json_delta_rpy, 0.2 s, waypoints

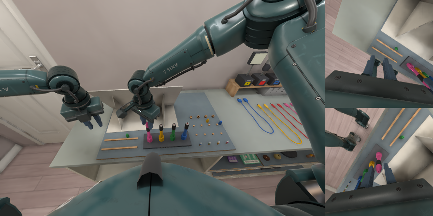R 396 37 168, 0 0 -100, 66 75 0, 28. L 392 246 193, 3 5 -100, 33 -94 -4, 25. Base. Head -4 46. Camera 110 -6 557, 70 -5 -71, -8 -100 0

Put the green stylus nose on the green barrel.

{"right": {"position": {"x": -0.5, "y": -6.0, "z": 21.0}, "rotation": {"roll": 0.0, "pitch": 0.0, "yaw": 0.5}}, "left": {"position": {"x": 7.0, "y": -14.5, "z": 0.0}, "rotation": {"roll": -0.5, "pitch": 0.5, "yaw": -3.0}}, "head": {"pan": 0.1, "tilt": 0.0}}
